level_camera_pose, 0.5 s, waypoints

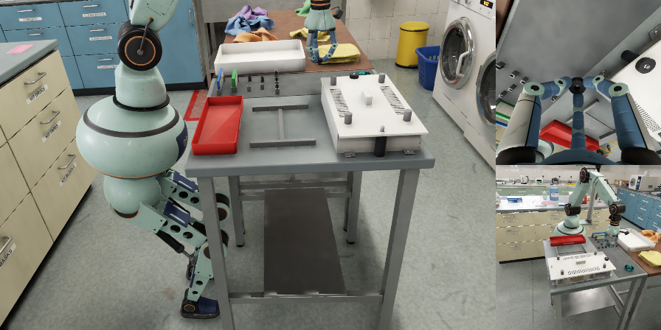R 196 408 1241, -1 100 -1, 19 -1 -98, 20, tips 0 -20 147, 16 8 146, -15 8 145. Base. Camera 513, -4 54 84, 100 7 0
R549602560499600499519499402020t500500500i500500500m500500500 B500500500

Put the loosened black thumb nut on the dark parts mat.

R548622566500600500496500400006t501512495i489489493m505495497
